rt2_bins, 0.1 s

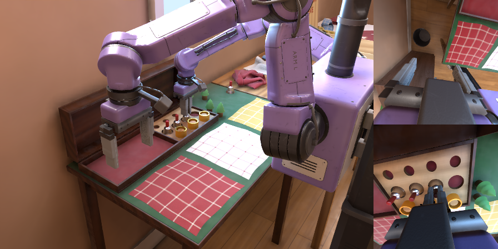R 581 -52 55, 0 0 -100, 0 -100 0, 12. L 329 476 268, 0 0 -100, 0 -100 0, 94. Base. Camera -137 888 692, 52 -69 -51, -79 -61 0

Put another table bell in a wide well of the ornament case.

0 128 128 128 128 128 128 180 128 128 128 128 128 128 0 128 128 128
